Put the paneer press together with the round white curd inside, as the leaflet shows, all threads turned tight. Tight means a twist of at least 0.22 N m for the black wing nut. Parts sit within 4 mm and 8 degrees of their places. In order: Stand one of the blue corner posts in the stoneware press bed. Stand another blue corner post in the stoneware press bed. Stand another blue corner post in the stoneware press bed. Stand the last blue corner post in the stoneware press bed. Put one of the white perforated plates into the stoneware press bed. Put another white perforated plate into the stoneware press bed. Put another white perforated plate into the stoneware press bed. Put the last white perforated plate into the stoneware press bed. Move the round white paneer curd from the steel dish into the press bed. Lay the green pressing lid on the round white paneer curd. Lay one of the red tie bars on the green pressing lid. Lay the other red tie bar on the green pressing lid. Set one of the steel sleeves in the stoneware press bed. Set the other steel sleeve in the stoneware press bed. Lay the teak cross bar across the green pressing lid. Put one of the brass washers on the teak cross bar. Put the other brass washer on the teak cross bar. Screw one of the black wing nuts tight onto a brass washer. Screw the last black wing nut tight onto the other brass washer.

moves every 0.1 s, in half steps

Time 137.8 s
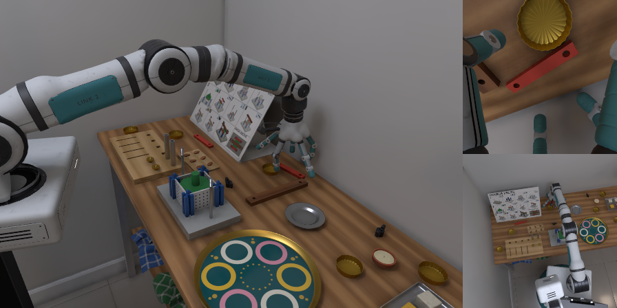C529 R552634488509599508575489565102t500434647i612463630m532544646r468545647l388464630e462546431

Rt500510500m493490500r507490500
Rt500510500m493490500r507490500
R498498499t500502500m497496500r503496500
R498506499t500502500m497496500r503496500
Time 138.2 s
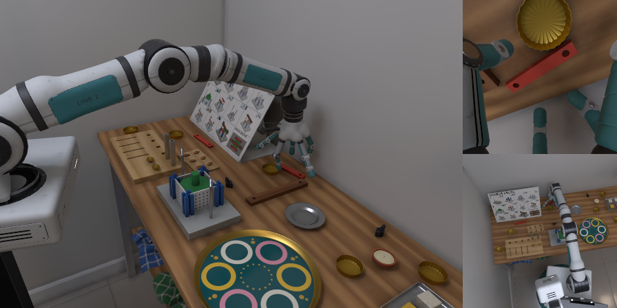C529 R552635488509599508575488565081t500442647i612463630m526535647r474536647l388464630e462546431

R498518499t500504500m497496500r503496500
R500522500
R500518500t500505500m497496500r503496500
R501514498501500498500t500505500m497496500r503495500
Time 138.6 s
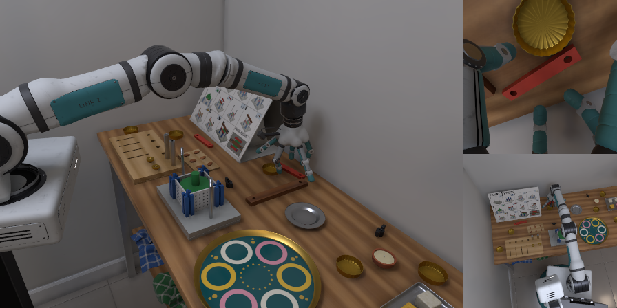C529 R552639488509599508575488565071t500447647i612463630m523531646r477531647l388464630e463549432

R501512498t500506500m497496500r503496500
R499512497t500506500m497496500r503496500
R498510499t500506500m497496500r503496500
R498508499t500506499m497496500r503496500
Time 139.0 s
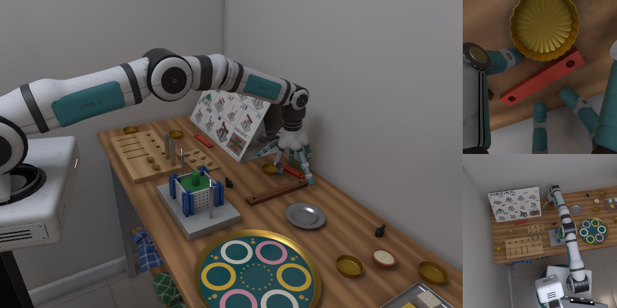C529 R553642488509599508575488565060t500454647i612463630m520527647r480527647l388464630e463551432

R499504497t500506499m497496500r503496500
R499502497t500506500m497496500r503495500
Rm497496500r503495500
Rt500504500m497496500r503495500
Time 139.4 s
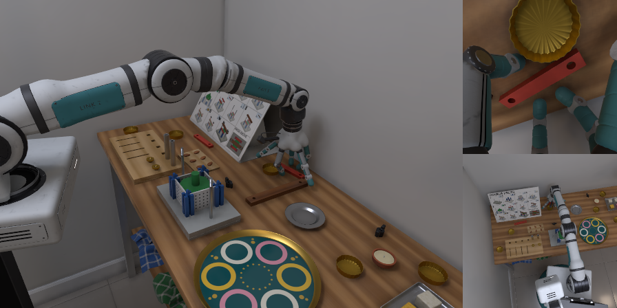C529 R553643488509599508575488565046t500461647i612463630m516522647r484521647l388464630e463552432

R499502497t500505500m497496500r504495500
Rt500505500m497496500r504495500
R501502498t500505500m497496500r504495500
Rt500505500m497496500r504495500
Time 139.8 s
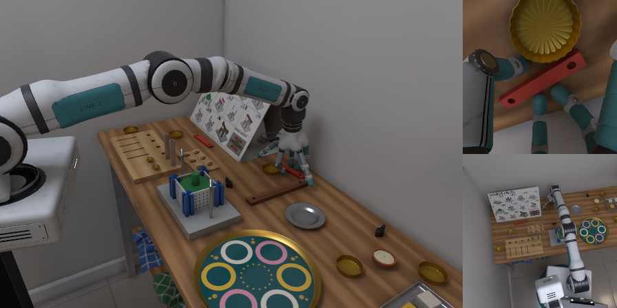C529 R553643489509599508575488565034t500466646i612463630m513517647r488516647l388464630e463553432

R498502499t500505500m497496500r504495499
Rt500505500m497496500r504495499
Rt500505500m497496499r504495499
Rt500504500m497495500r503496500
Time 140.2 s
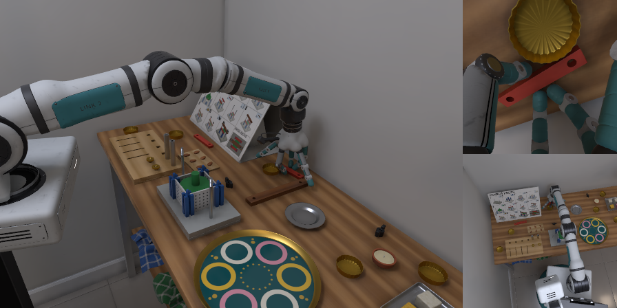C529 R553643489509599508575488565022t500473646i612463630m509513647r493510647l388464630e463553432

Rt500504500m497496500r503496500
R499500497t500504500m497496500r503496500
Rt500504500m496495499r504495501
Rt500499500m496495499r500499499
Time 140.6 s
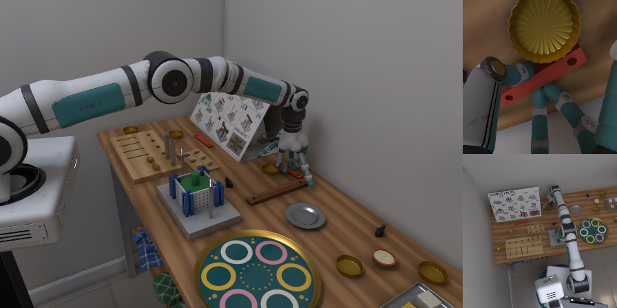C529 R553643489509599508575488565015t500475647i612463630m508510647r494508648l388464630e463553432

Rm495495500
Rm494494502r500500498
Rt500506499m496496497r506494497
Rt500511496i497501503m494492492r509490495l503501502
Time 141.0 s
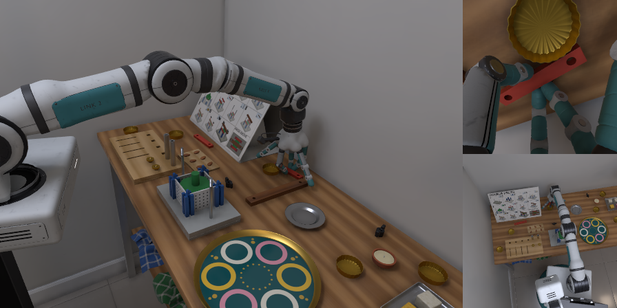C529 R553643489509599508575488565014t500475647i612463630m506507650r494507648l388464630e463552432

Rt500515494i494502506m492490489r511487492l506502505
Ri492503507l508503507
Ri493503506r510487493l506502505
Ri494502505l503501502
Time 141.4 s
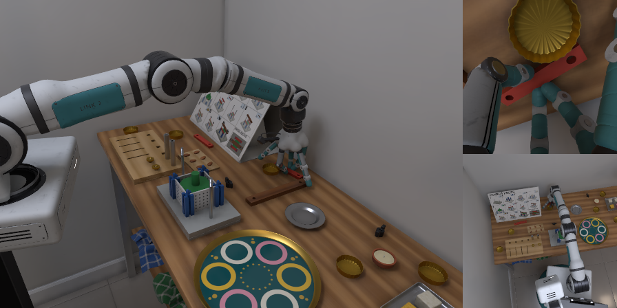C529 R553643489509599508575488565012t500476647i605466637m506506647r495506649l397467638e463552432

Ri494502504r510486492l503501502
R497500497
R497486497t500514493l503501502
R496464494500498500500i496501503l504501502
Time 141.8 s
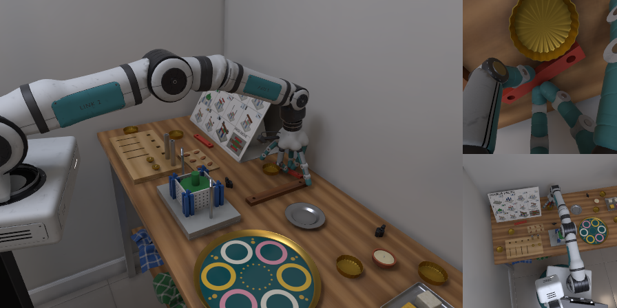C529 R553641489509599508575488565007t500480645i599468640m506504645r495504649l401468640e463551432

R483436478500494500500t500512494i494502503
R466420461500490500500t500505498i496501503r513487490l503501502
R450418451502492501500t500506497i499500500r512489491l504501502
R437430446i499500500m495498497
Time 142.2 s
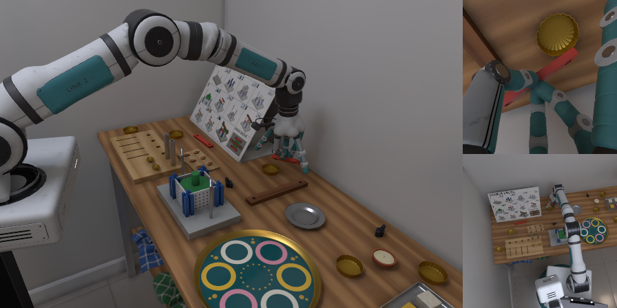C529 R547627482509599509571487569003t500483643i596469642m503499642r493504650l404469642e458531427

R427438444i503499498
R414440439497504501500l503501501
R405442435497508501500l503501501
R399444435499510502500l503501501
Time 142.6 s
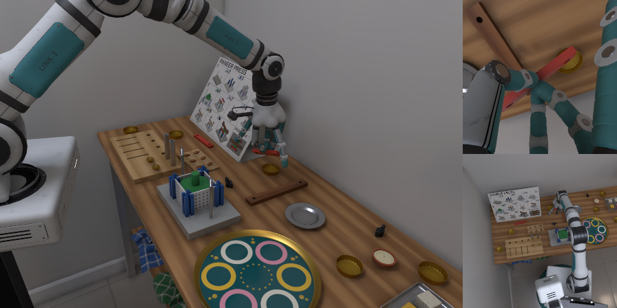C529 R526613467510599508574487567002t500484643i598468641m503499642r494505650l410471644e443507418

R397448434499512502500
R396452436499514502500
R393456437499514502500
R392462437499512502500
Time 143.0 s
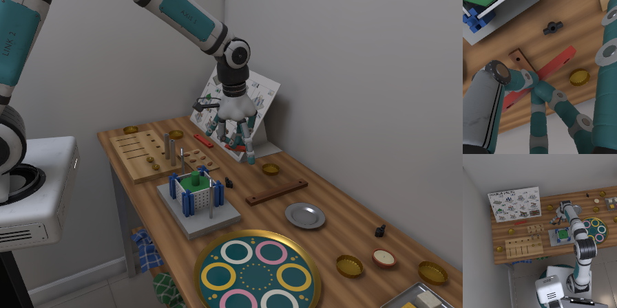C529 R504603454511599508580487559002t500484643i599468641m503498642r494505650l411471645e424490406

R392470437499512502500
R404482444499512502500
R418496451499510502500
R435508462499508502500
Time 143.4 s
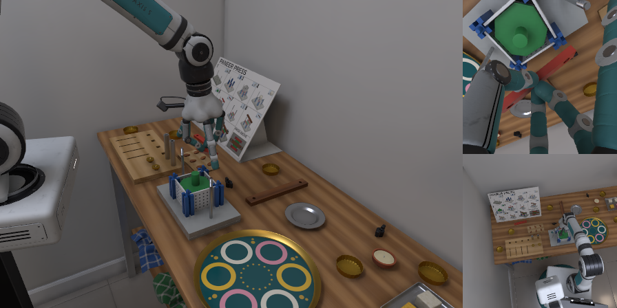C529 R484601442511599507584487553002t500484643i599468641m503498642r494505650l411471645e405483396

R448516469499506502500
R455524472499504502500
R459532473
R463538475499502502500
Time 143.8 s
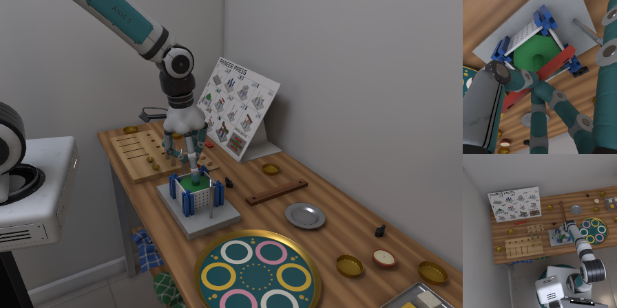C529 R475607436511599506585487551002t500484643i599468641m503498641r494505650l411471645e399482392

R466540476
R471536480
R478528485
R487516491
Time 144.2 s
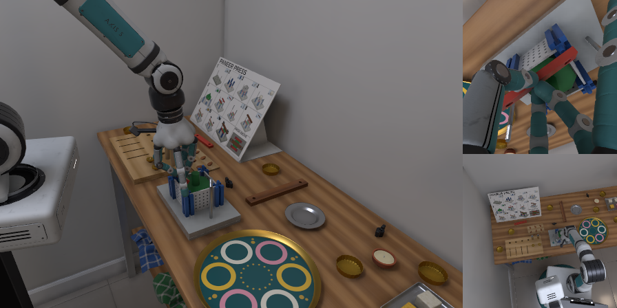C529 R469614433510599506586488550003t500483644i599468641m503498641r494505650l411471645e399482392

hold
hold
hold
hold
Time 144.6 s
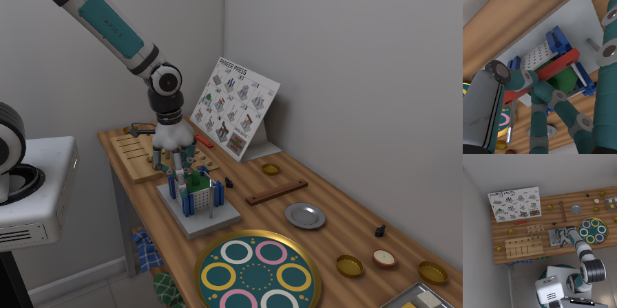C529 R469614433510599506586488550003t500483644i599468641m503498641r494505650l411471645e399482392

hold
R501500498
R501502498
hold
hold
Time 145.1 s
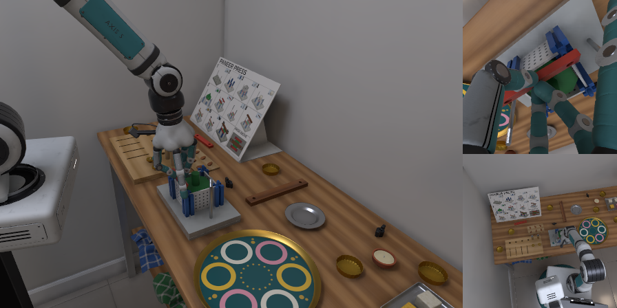C529 R469615433510599506586488550003t500483644i599468641m503498641r494505650l411471645e399482392

R501498498501500498500
R501500498508496495500
R501500496516492491500
R500500494516492491500
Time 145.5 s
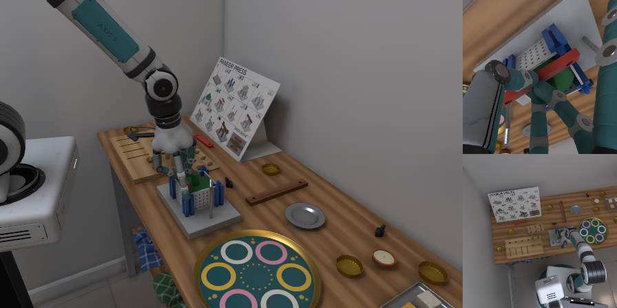C529 R470615433514598514583481552003t500483644i599468641m503498641r495505650l411471645e398481391

R501500496516494491500
R501500498514494492500
R501500496511494494500
R501498496508496497500
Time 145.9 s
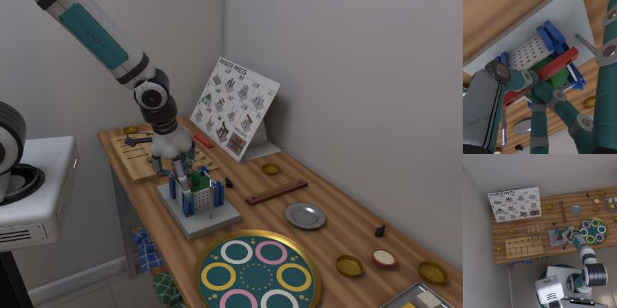C529 R470615433518595524580472553003t500483644i599468641m503498641r495505650l411471645e395481389

R501500496505498498500
R501504498
R498508499
R498510499
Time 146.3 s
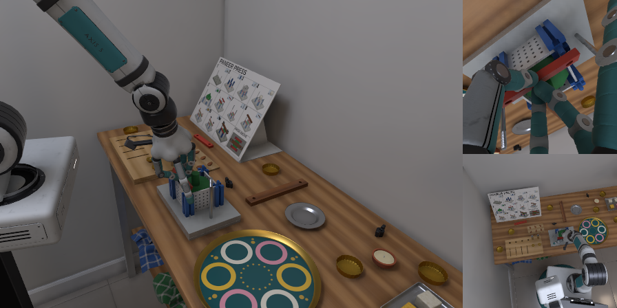C529 R470616433518595525579470553003t500483644i599468641m502498641r495505650l411471645e396481390

R499512497
R499514497
R499516497
R501512498
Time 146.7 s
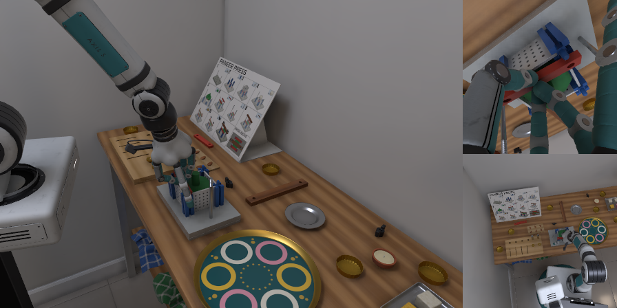C529 R470619433518595525579470553003t500483644i599468641m502497640r495505649l411471645e399481391

R501508498
hold
Rm496501500
Rr509487492
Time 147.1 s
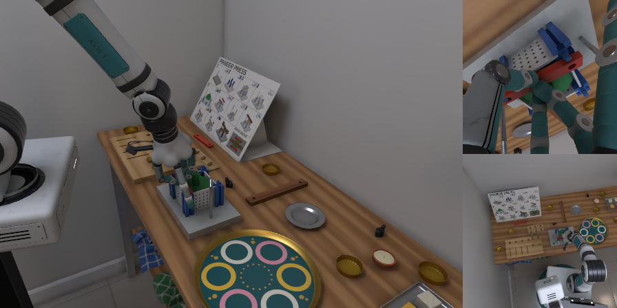C529 R471620433519595526579470553003t500483644i599468641m502497640r496505649l411471645e400482391

hold
hold
R499492497
R499478497r509487491
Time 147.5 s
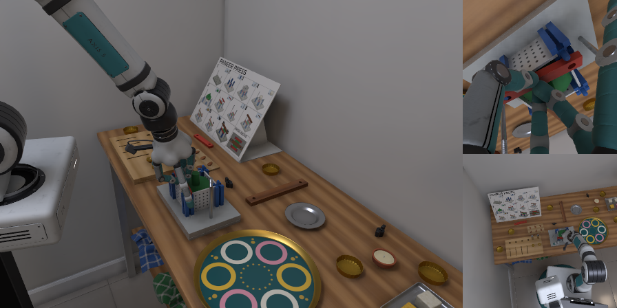C529 R470618433518595525579470553002t500484643i599468641m502496640r496505650l411471645e399481391

R498468499r510487491
R498468499
R499482497
hold
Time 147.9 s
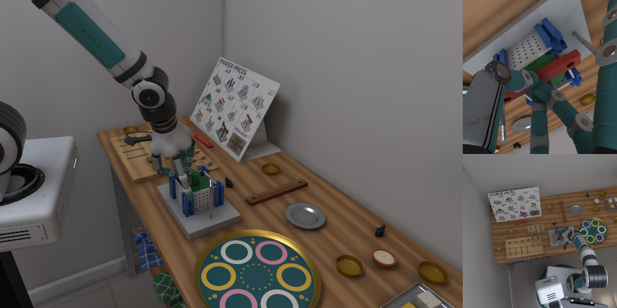C529 R470614433518595525579470553002t500484643i599468641m502496640r496505650l411471645e394481389

hold
R498500495507494494500
R498500493512488492500
R498498493509492493500
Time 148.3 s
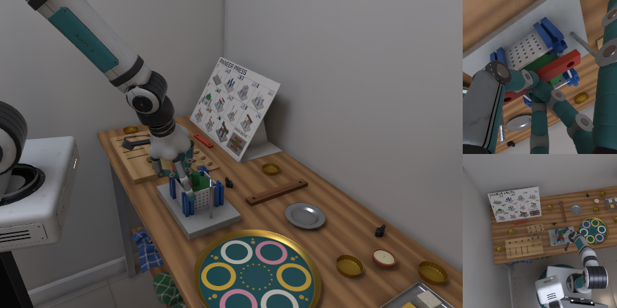C529 R470614433520593531575465555002t500484643i599468641m502496640r496505650l411471645e393481388

hold
hold
hold
R503500499
R506500502 B497499500
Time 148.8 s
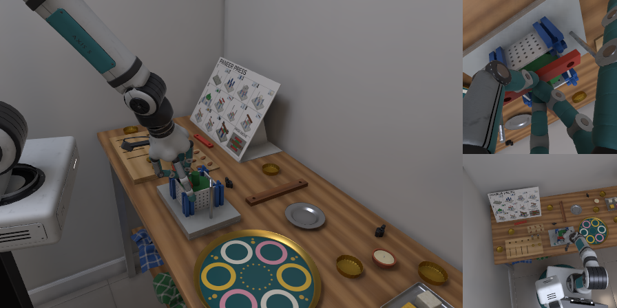C529 R470614433521592532575464555002t500484643i599468641m502496640r496505650l411471645e393481388

R511498504 B494498500
R513496505 B491498500
R517498506 B489497500
R522500511 B488496500
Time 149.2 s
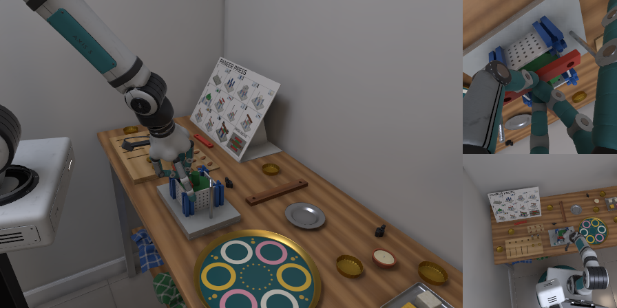C529 R470614433521592532575464555002t500484643i599468641m502496640r496505650l411471645e393481387

R524498511 B487496500
R524498511 B486496500
R521498512 B487497500
R519498512 B488497500
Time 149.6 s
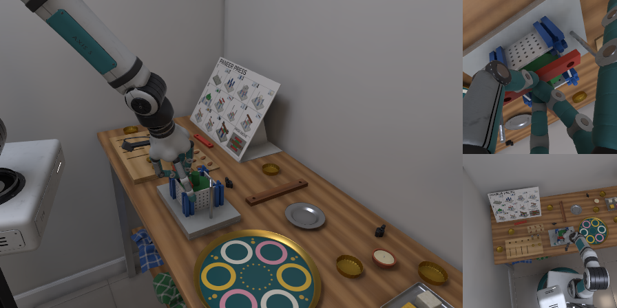C529 R470614432521592532575464555002t500484643i599468641m502496640r496505650l411471645e392482386

R518498509 B489497500
R515498506 B491497500
R509500504 B494498500
R506500502
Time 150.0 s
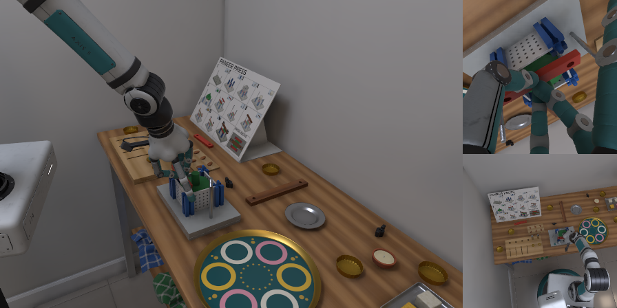C529 R470614432521592532575464555002t500484643i599468641m502496640r496505650l411471645e392482385

hold
R501498498
hold
hold
hold
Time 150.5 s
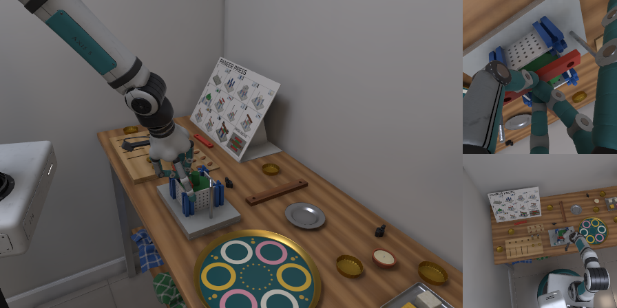C529 R470614433521592532575464555002t500484643i599468641m502496640r496505650l411471645e392482386

R495500496507496494500
R492502493511490489500
R493504491511490487500
R495504492511490487500
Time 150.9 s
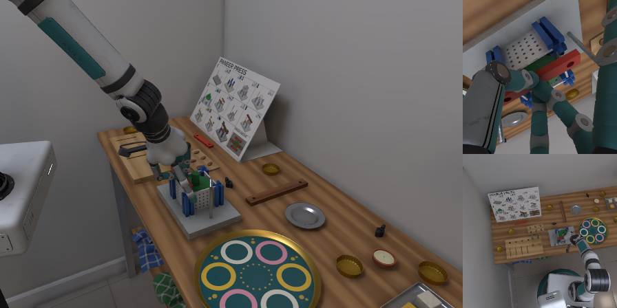C529 R469614432525589539570456557002t500484643i599468641m502496640r496505650l411471645e391482384

R494502493509492488500
R494500493507494492500
R496500494505496493500
R498500495503496497500
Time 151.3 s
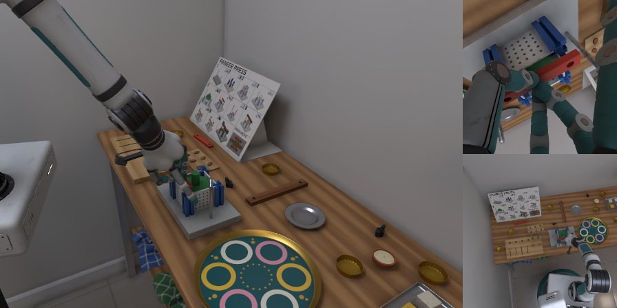C529 R469615431529585545564448557002t500484643i599468641m502496640r496505650l411471645e390482384

R499500497
hold
hold
hold
R499502497
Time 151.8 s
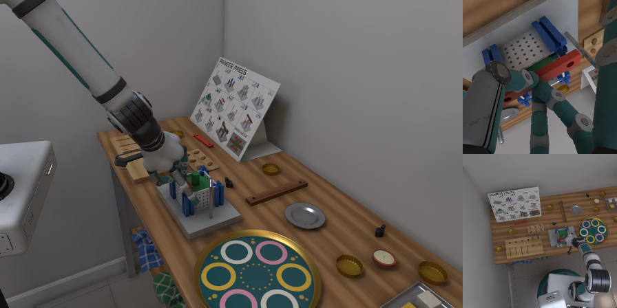C529 R468615431528584546563448558002t500484643i599468641m502496640r496505650l411471645e391482384

R499504497
R499506497
R501508498
R501510498
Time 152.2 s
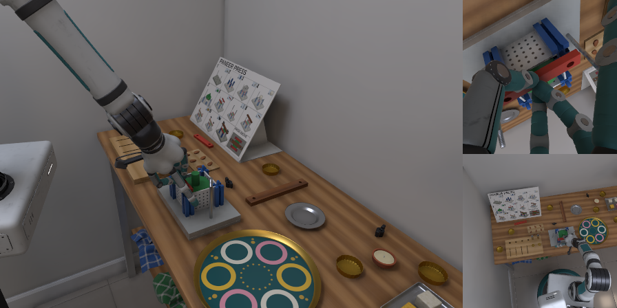C529 R469617431528584546563448558002t500484643i599468641m502496640r496505650l411471645e393482384

R499510497
R498510499
R498508499
R499506497501500498500
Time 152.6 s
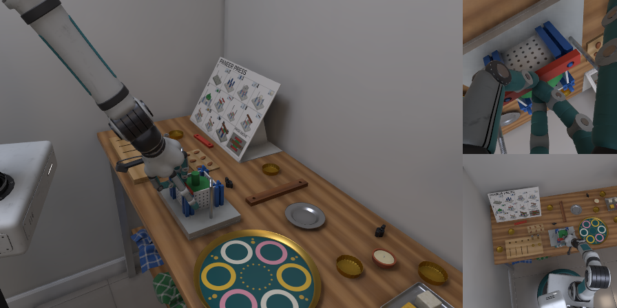C529 R469619431528584546563448558002t500484643i599468641m502496640r496505650l411471645e395483385

hold
R499500497
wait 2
Rt500503499m498501500r505493496
R501498498t500499500m500499500r500499500
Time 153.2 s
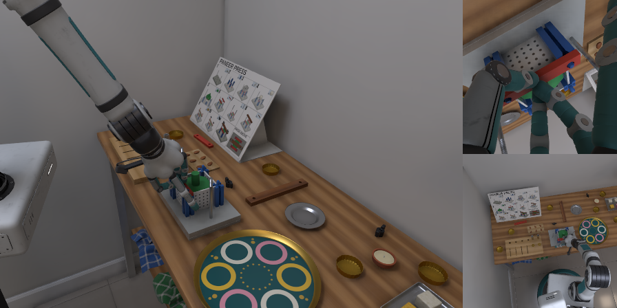C529 R468619431529584546563447557002t500484643i599468641m502496641r496505650l411471645e395483385

Rm500501500r499501499
Rt500496501i505499497m504507502r497504498l492498496
Rt500491502i509497493m509516504r498504495l487496492
Rt500487502i507498494m510519505r491513498l487496492
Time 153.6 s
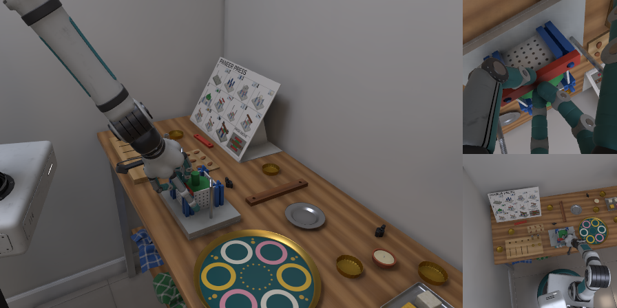C529 R469619431529584546563447557012t500477645i604466637m507504642r493508647l403468640e395483385

R499494497t500485502i507498495m511520505r493511498l488496492
R499490497t500486501i507498494m510517503r489516500l491497494
R498478499502502501500t500487501i506498494m509515502r490514500l493497495
R499468504501506503500t500488501i504498496m508513501r490513501l493498494
